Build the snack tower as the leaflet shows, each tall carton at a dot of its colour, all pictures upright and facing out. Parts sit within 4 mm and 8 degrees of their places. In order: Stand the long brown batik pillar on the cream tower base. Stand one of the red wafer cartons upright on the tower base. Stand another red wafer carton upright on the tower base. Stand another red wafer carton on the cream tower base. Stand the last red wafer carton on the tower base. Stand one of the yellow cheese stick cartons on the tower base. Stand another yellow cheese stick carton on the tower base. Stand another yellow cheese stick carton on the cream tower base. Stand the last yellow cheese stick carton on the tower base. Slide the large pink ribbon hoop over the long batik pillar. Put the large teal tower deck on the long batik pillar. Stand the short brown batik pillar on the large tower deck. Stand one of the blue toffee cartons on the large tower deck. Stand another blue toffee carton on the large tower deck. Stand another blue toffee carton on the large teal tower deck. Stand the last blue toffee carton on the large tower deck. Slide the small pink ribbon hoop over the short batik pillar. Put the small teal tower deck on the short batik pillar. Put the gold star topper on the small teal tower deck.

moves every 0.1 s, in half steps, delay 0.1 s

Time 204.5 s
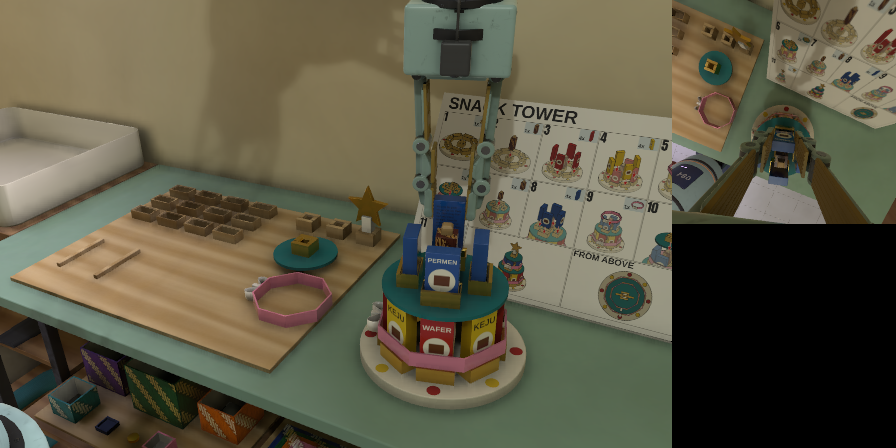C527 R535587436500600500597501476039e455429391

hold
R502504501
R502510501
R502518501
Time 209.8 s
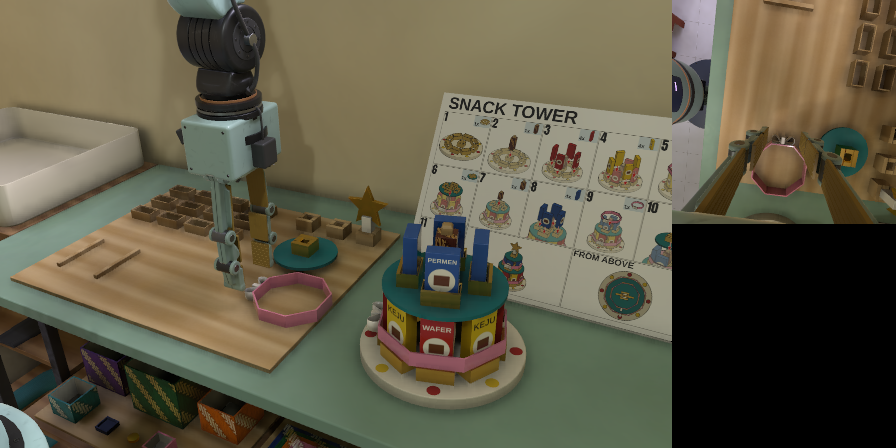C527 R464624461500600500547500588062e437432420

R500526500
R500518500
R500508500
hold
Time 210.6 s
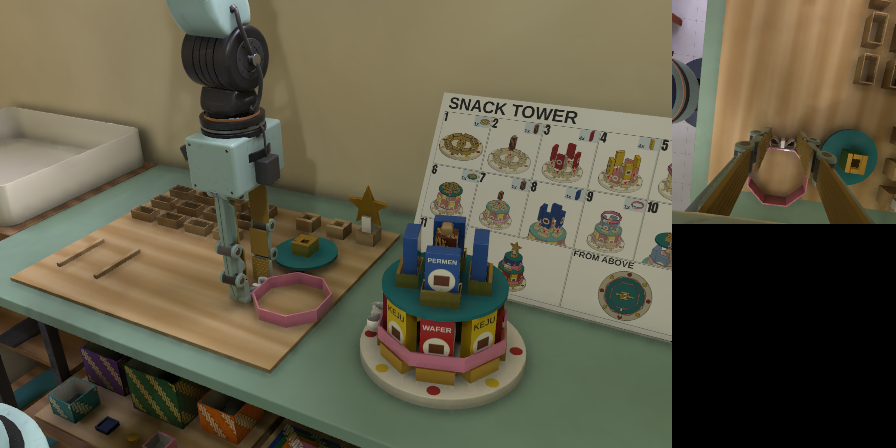C527 R464629461500600500547500588048e440435425

hold
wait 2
R500486500
R500466500
R498436499
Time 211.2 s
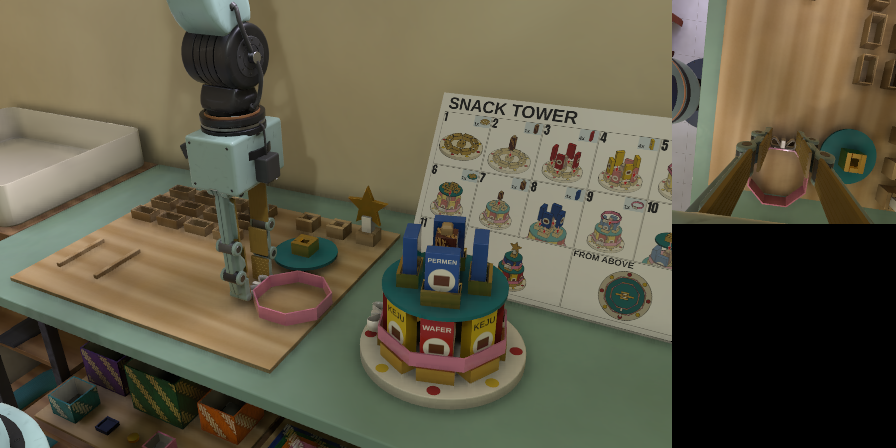C527 R464628461500600500547500588047e440434424

R500412500
R500394500
R503388500
R512388495499498502500
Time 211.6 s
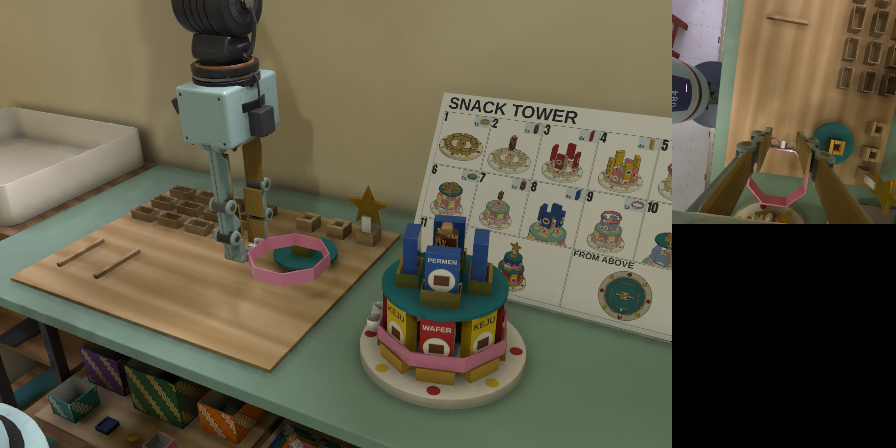C527 R464609461500600501547499588047e430426410

R527394483499496502500
R549410468499492502500
R568428455499490502500
R586446446497488500500
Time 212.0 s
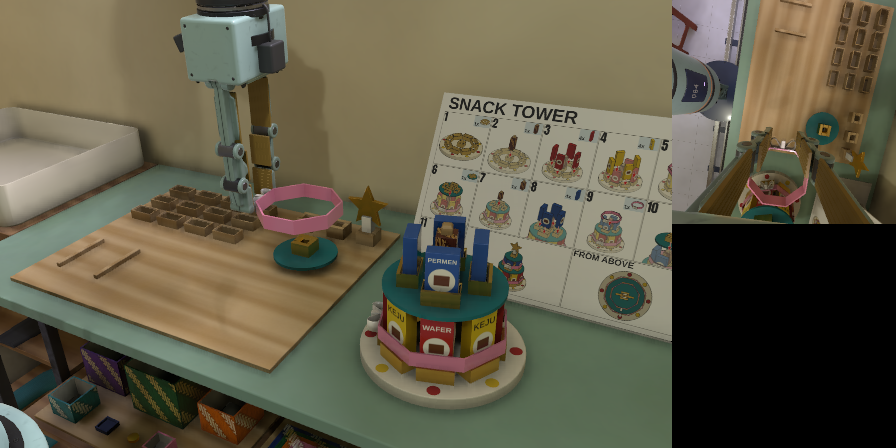C527 R471588456500600502544499590047e421420392

R592458441496488499500
R594466440496488499500
R595468438497488497500
R594474440495488496500
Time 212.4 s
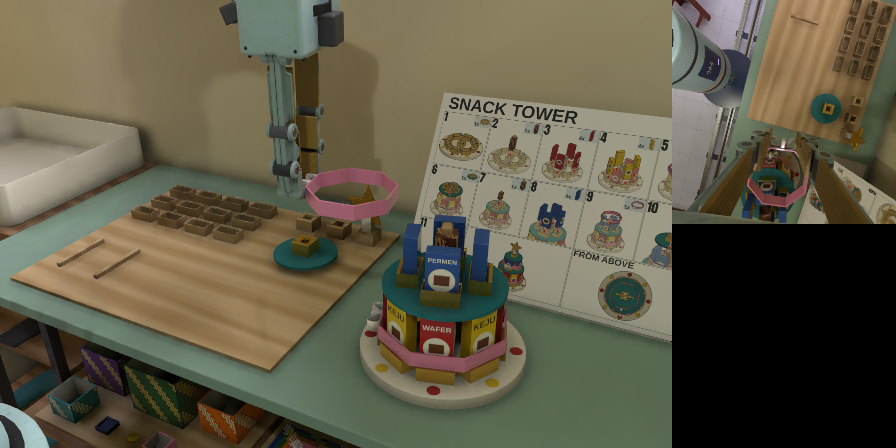C527 R489579445498600502536499593047e423418384

R590480442495488496500
R587490445495488496500
R577502447495490496500
R563524461495492496500
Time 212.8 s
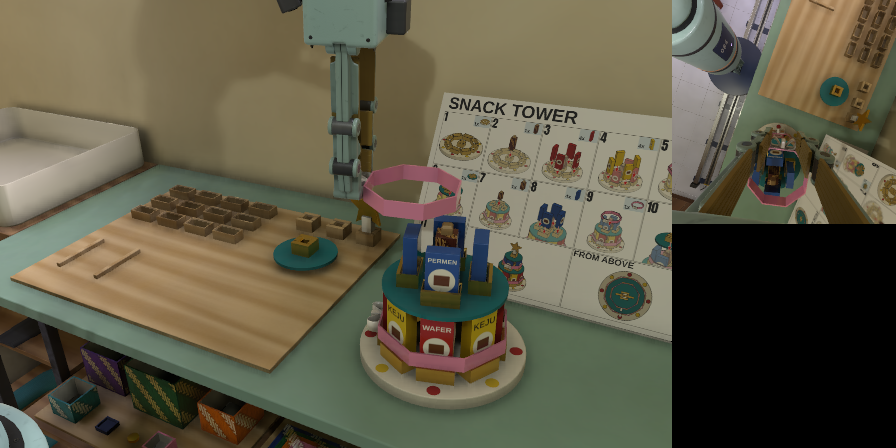C527 R507576433498600502528498596047e429419380

R543538473495494496500
R524540486
R508530494
R500516500
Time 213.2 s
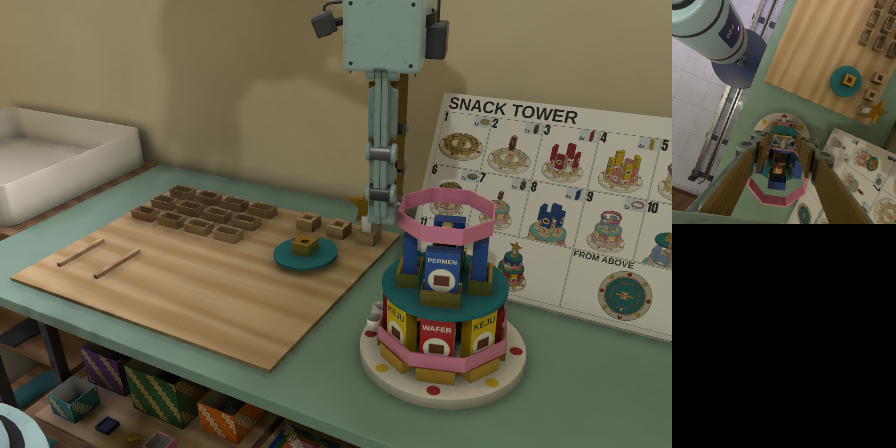C527 R514582428498600501524500597047e437421382

R499506502498500496500
R500502500
hold
hold
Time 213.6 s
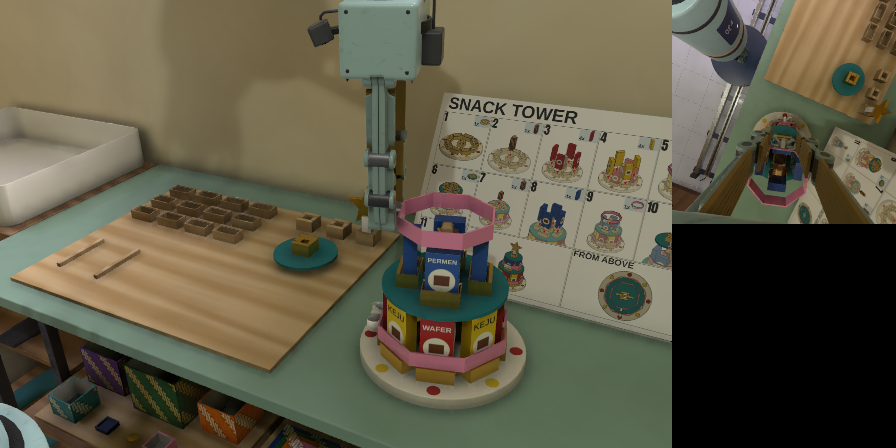C527 R514584428500600500524500597047e438422383

hold
R502502501
R502506501
R502510501
R500510500
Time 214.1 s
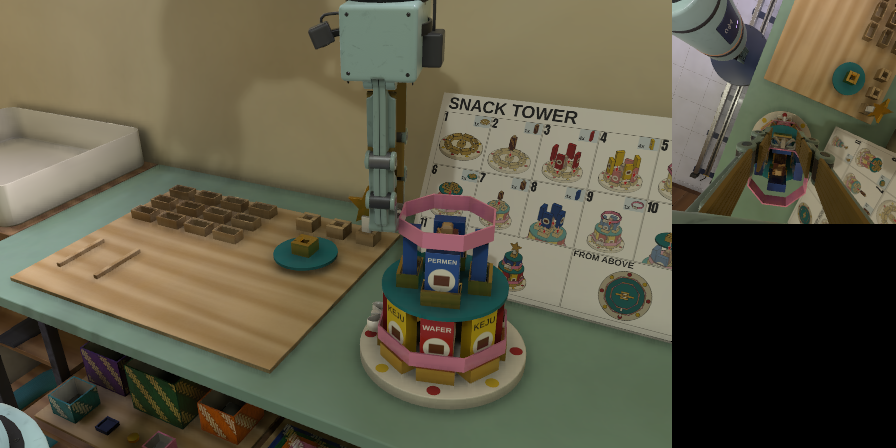C527 R515584428500600500524500597047e438422383

R500510500
R500510500
R500510500
R500508500
